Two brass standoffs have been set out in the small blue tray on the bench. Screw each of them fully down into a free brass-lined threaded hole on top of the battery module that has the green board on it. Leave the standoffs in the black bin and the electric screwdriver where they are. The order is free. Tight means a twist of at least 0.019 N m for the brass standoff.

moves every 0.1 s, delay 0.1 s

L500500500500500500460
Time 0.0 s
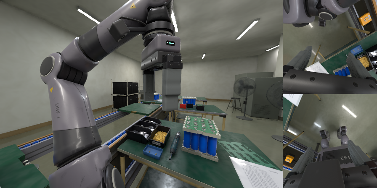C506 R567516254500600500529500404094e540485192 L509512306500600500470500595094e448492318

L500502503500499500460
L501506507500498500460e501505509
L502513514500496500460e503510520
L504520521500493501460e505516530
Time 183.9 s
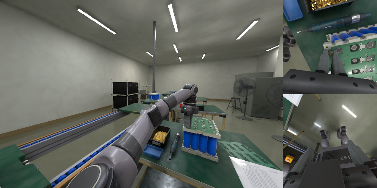C506 R567516254500600500529500404094e541485192 L569562385499600501580500561012e512535353

L500500500500457500500
L500499500500479500500
hold
L500500500500500500500
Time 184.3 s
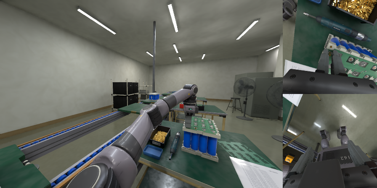C506 R567516254500600500529500404094e541485192 L569562385499600500532500595012e512535353

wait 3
L500501500
hold
L500501500
hold
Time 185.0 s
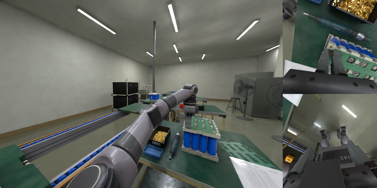C506 R567516254500600500529500404094e541485191 L569562385499600501533500594012e512535353

hold
hold
L500500500500500500488
hold
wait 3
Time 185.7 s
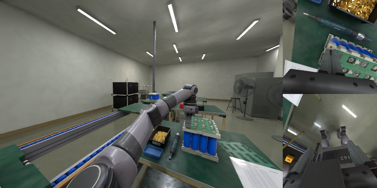C506 R567516254500600500529500404094e541485191 L569562385499600501533500594004e512535353

hold
L500500500500512500500
L500500500500533500500
L500500500499548500500
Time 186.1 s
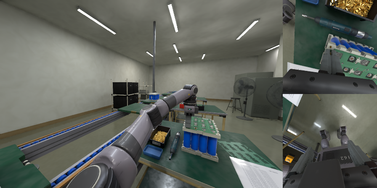C506 R567516254500600500529500404094e541485191 L569562385499600501545500589004e511535353

L500500500499553500500
L500500500500554500500
L500500500500554500500
L500500500499554501500
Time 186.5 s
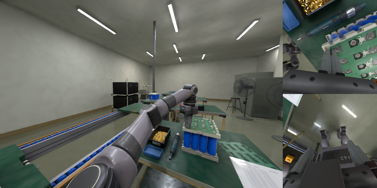C506 R567516254500600500529500404094e541485191 L569562385499600501595500531004e511535353

L500500500499554501500
L500500500499555500500
L500500500499555500500
L500500500500554500500
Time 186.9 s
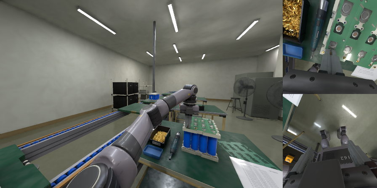C506 R567516254500600500529500404094e541485191 L569562385499600500588501453004e511535353

L500500500500554500500
L500500500499554500500
L500500500499554500500
L500500500499555500500
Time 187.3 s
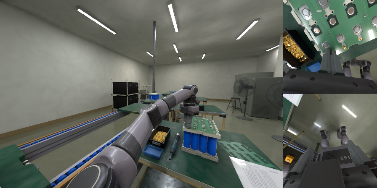C506 R567516254500600500529500404094e541485191 L569562385499600500528501404004e511535353

L500500500499555500500
L500500500500554500500
L500500500500554500500
L500500500499554500500
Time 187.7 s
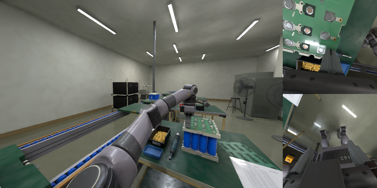C506 R567516254500600500529500404094e541485191 L569562385499600501458500409004e511535353

L500500500499554501500
L500500500499554501500
L500500500499554500500
L500500500499554500500
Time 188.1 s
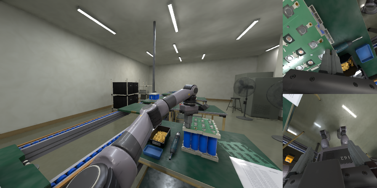C506 R567516254500600500529500404094e541485191 L569562385499600501406499467004e511534353

L500500500499554500500
L500500500500555500500
L500500500500555500500
L500500500499542501500
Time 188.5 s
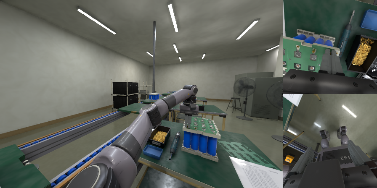C506 R567516254500600500529500404094e541485191 L569562385500600501416499554004e511534353

L500500500499520501500
hold
hold
L500500500500500500510
L500500500500500500508
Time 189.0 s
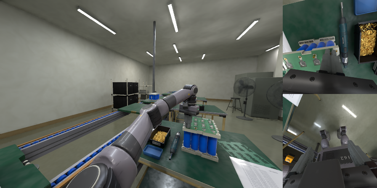C506 R567516254500600500529500404094e541485191 L569562385499600500434499575004e511534353

hold
hold
L500500500500497500500
L500500500501478500500
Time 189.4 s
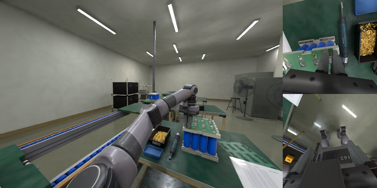C506 R567516254500600500529500404094e541485191 L569562385499600500434499575012e511534353

L500500500501457500500
L500500500501448500500
L500500500500446500500
L500500500500446499500
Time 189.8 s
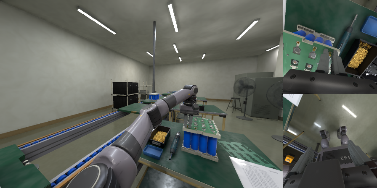C506 R567516254500600500529500404094e541485191 L569562385499600501406499533012e511535353

L500500500501446500500
L500500500501446500500e499497500
L500500500501446500500
L500500500501445500500
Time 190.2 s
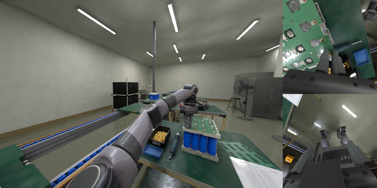C506 R567516254500600500529500404094e541485191 L569562385499600501416499446012e511534353

L500500500501445499500
L500500500501446499500
L499500500500446500500
L500500500500446500500
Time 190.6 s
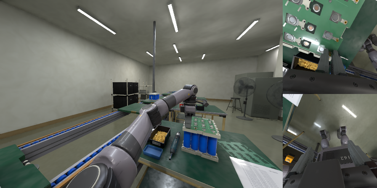C506 R567516254500600500529500404094e541485191 L569562385499600501471501404012e511534353

L501500500501446500500
L500500500501446500500
L500500500501445500500
L500500500501446500500
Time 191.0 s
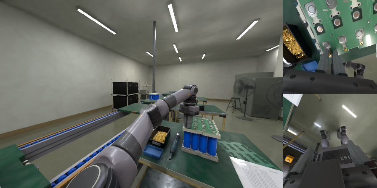C506 R567516254500600500529500404094e541485191 L569562385499600500557501418012e512535353

L500500500501446500500
L500500500501446500500
L500500500501446500500
L500500500501446499500
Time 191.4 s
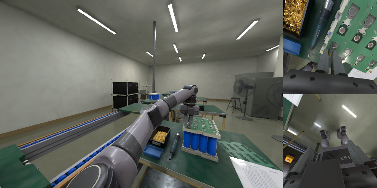C506 R567516254500600500529500404094e541485191 L569562385499600501599501485012e512535353

L500500500501446499500
L500500500500445500500
L500500499500445500500
L500500500501446500500
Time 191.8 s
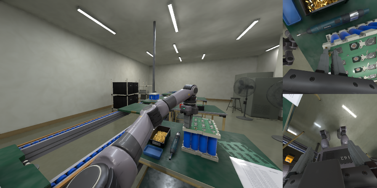C506 R567516254500600500529500404094e541485191 L569562385499600500579500561012e512536353

L499500500501450500500
L500500500500468500500
hold
L500500500500498500500
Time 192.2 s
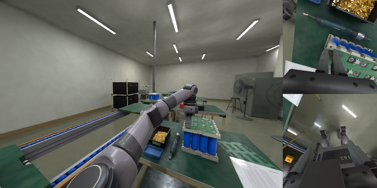C506 R567516254500600500529500404094e541485191 L569562385499600501533500595012e512536353

hold
hold
L500500500500500500488
hold
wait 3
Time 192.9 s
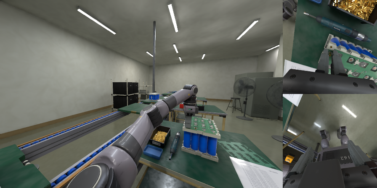C506 R567516254500600500529500404094e541485191 L569562385499600501532500595005e512536353

hold
L500500500500504500500
L500500500500523500500
L500500500499543500500
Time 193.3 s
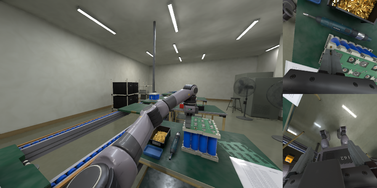C506 R567516254500600500529500404094e541485191 L569562385499600501534500594004e512536353

L500500500499552500500
L500500500500554500500
L500500500500554500500
L500500500499554500500
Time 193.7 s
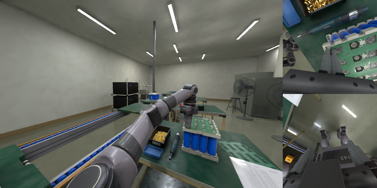C506 R567516254500600500529500404094e541485191 L569562385499600501592500540004e512536353

L500500500499554501500
L500500500499554500500
L500500500499554500500
L500500500499555500500
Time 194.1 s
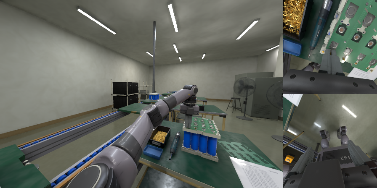C506 R567516254500600500529500404094e541485191 L569562385499600500593501462004e512535353

L500500500500555500500
L500500500499554500500e497496499
L500500500499554500500
L500500500499554501500
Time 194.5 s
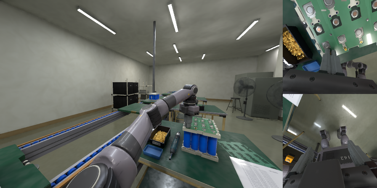C506 R567516254500600500529500404094e541485191 L569562385499600500537501407004e511534353

L500500500500554501500
L500500500500554500500
L500500500499555500500
L500500500499555500500
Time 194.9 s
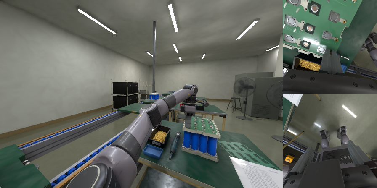C506 R567516254500600500530500404094e541485192 L569562385499600501458501409004e511534353

L500500500499554501500
L500500500499554501500
L500500500499554500500
L500500500499555500500
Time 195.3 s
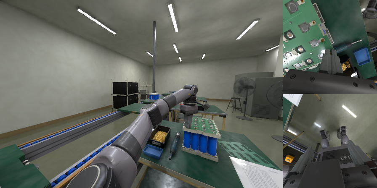C506 R567516254500600500530500404094e541485192 L569562385499600501409499458004e511534353

L500500500500555500500
L500500500500554500500
L500500500499554500500
L500500500499550501500
